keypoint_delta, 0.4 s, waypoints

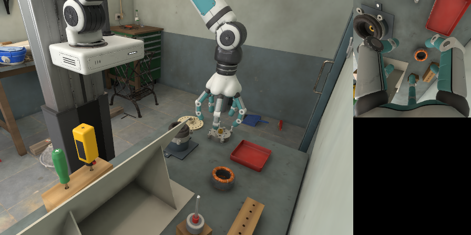R 153 356 636, 0 100 -1, 30 -1 -95, 97, tips 0 -57 147, 54 -17 146, 33 46 146, -33 46 146, -54 -17 146. Base. Camera 1408, 2 50 87, 100 -4 0

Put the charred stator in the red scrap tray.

R380548597497499506500501497t500500500i500500500m500501500r500500500l500500500 B500500500
